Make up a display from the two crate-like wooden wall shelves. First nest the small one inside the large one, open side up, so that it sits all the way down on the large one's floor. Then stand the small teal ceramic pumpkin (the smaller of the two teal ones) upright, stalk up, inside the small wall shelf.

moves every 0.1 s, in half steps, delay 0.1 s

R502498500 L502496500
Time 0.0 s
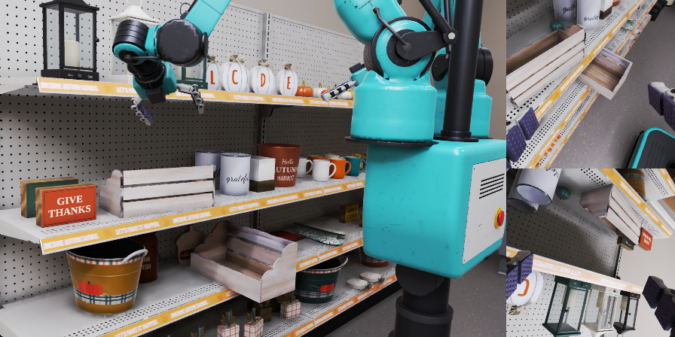C508 R557497627415551510490504401116e622392557 L453513530521556580596474493116e510408472

R502500500 L502500500
R502506500e498510502 L502506500e498512500
R502518500e498522502 L502518498e498522500
R502530498e500534500 L502530498e500536500
R502540498e500544502 L502540498e498546500
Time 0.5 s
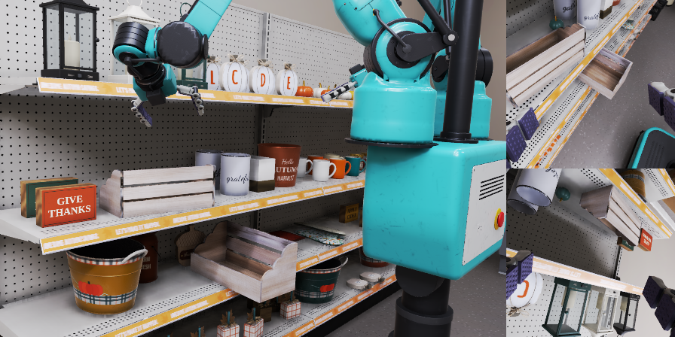C508 R557498627415551510490504401116e622393557 L453514530521556580596474493116e510410472

R504550497e499552506 L502550500e496554501
R504560499e496558517 L502560500e492560501
R502560500e496558517 L502560500e490560501
R502556500e498556510 L502556500e494558501
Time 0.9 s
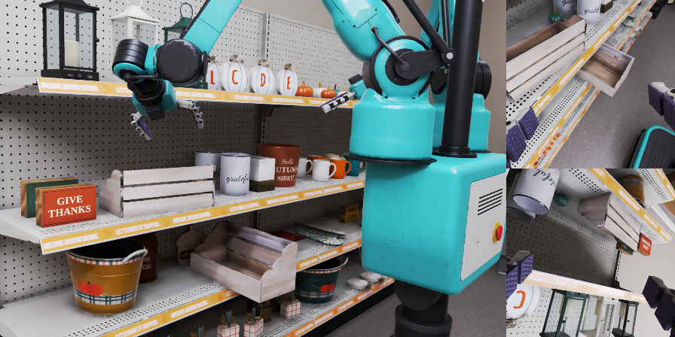C508 R557507627415551510490504401116e622401558 L453523530521556580596474493116e509418472

R502552500e499554504 L502550500e498554500
R504548499e500552502 L502546498e500552500
R502548500e498552502 L502546498e498552500
R502546500e500552500 L502546500e500552500
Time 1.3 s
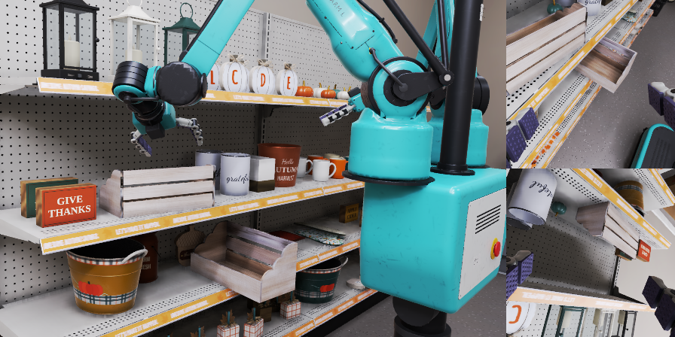C508 R557517627415551510490504401116e621410559 L453533530521556580596474493116e509427472

R502548498e498554500 L502548500e498554500
R502550498e500556502 L502550500e498556500
R502554500e499558504 L502552500e498558500
R502554500e499558506 L502554500e498558500
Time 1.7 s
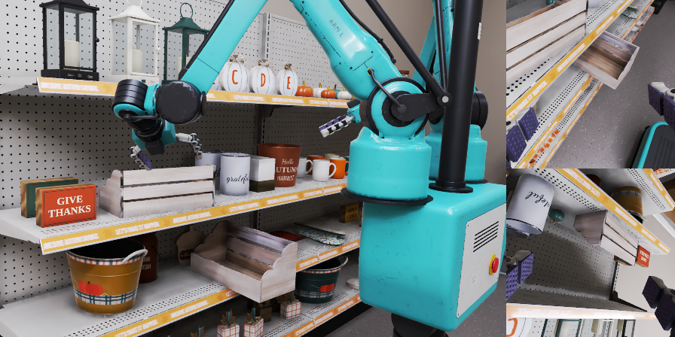C508 R557525627415551510490504401116e622419558 L453542530521556580596474493116e509436472

R502554500e499556506 L502554500e496558501
R502550500e500554502 L502550498e498554500
R502548500e498552502 L502548498e498554500
R502548500e500552502 L502548498e500552500
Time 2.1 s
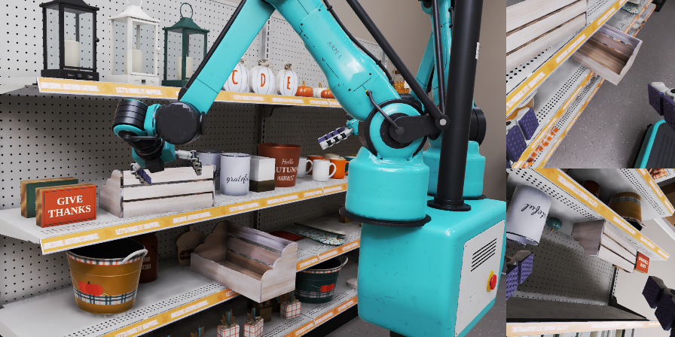C508 R557535627415551510490504401116e621429559 L453551530521556580596474493116e509446472

R502548498e498552502 L502548500e498552500
R502550498e499552504 L502548500e498554500
R502548500e500554500 L502548500e500554502
R502550500e498556502 L502550500e498556500
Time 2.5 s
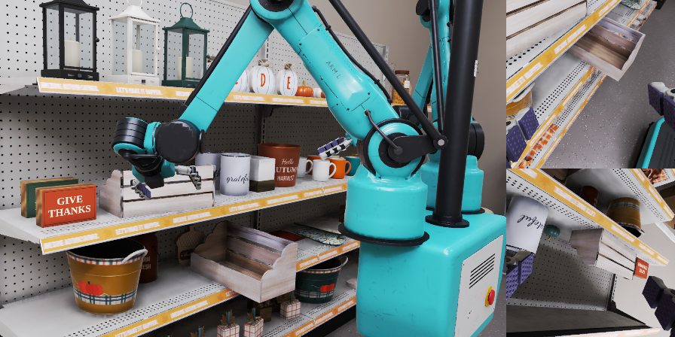C508 R557544627415551510490504401116e621438559 L453560530521556580596474493116e509455472

R502552500e498556502 L502552500e498556500
R502550500e498554502 L502548500e498554500
R502542500e501550494 L502540500e504550499
R502530500e502542488 L502530498e506540499
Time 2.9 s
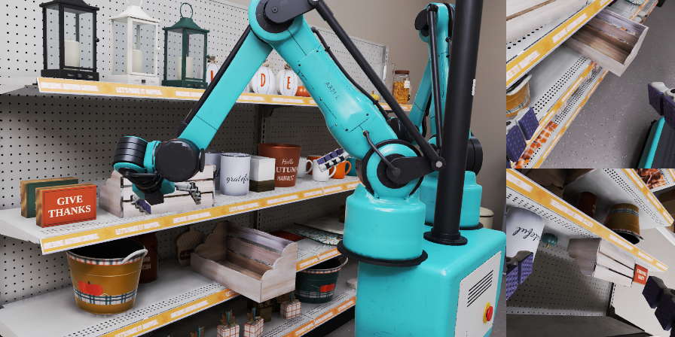C508 R557553627415551510490504401116e621447559 L453569530521556580596474493116e509464472

R504518497e501528490 L502518498e504526499
R502506498
hold
hold
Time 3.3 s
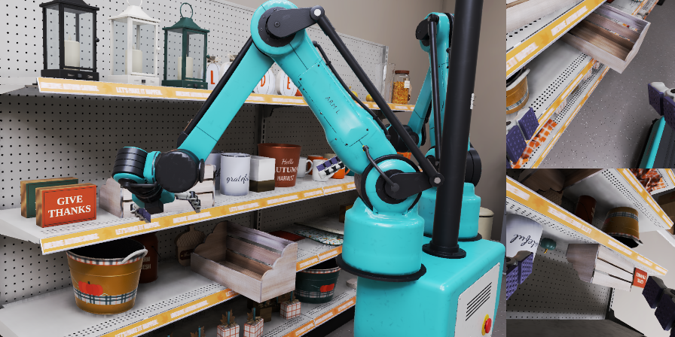C508 R557557627415551510490504401116e622452556 L453573530521556580596474493116e510469472

hold
hold
R516502514523482494500 L491482509506510529500
R528504528549466489500 L481466519511520557500
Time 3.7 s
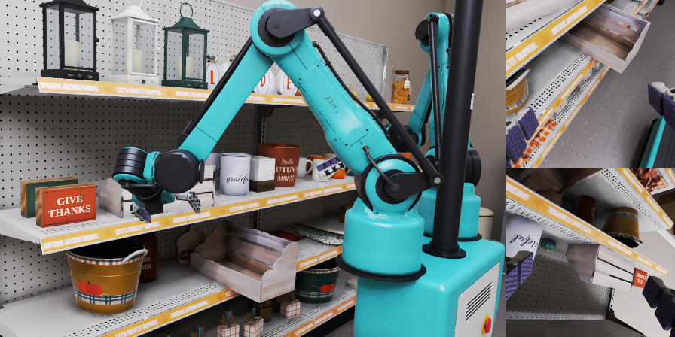C508 R557557627415551510490504401116e622452557 L453574530521556580596474493116e510469472

R538506541566452484500 L474454528514528579500
R541508542570448483500 L472450530511530585496
R541508542570446483500 L470450531509530588500
R541508542570444483500 L470452529505530588487
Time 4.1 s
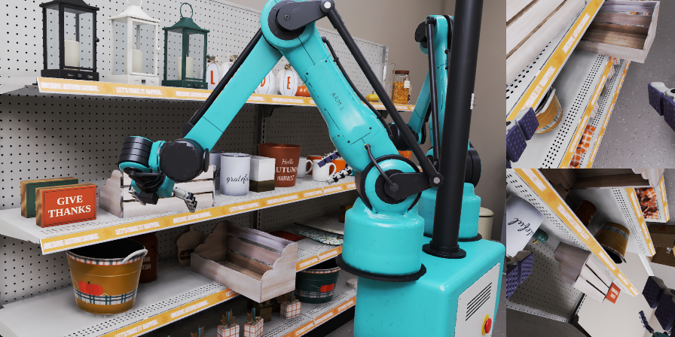C508 R562559632417555508515535408116e623453560 L449568534511557582597513479115e515465473

R541506542571442485500 L470452529501532589500
R541508542571442485500 L470452529497532587489
R541508542571440485500 L470450529493532588500
R541508542569440486500 L470450529491530586489
